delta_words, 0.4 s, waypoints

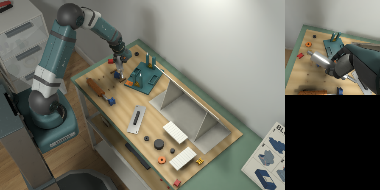R -156 1288 1251, -46 88 14, 88 43 21, 16, tips 14 26 124, 15 69 125, 7 44 63. Base. Camera 1467, -2 78 62, 100 2 0

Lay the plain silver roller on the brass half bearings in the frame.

R right 86 away 11 tipnear 1 cw 26 tipleft 7 close 15t506542480i507457477m500500500 B500500500
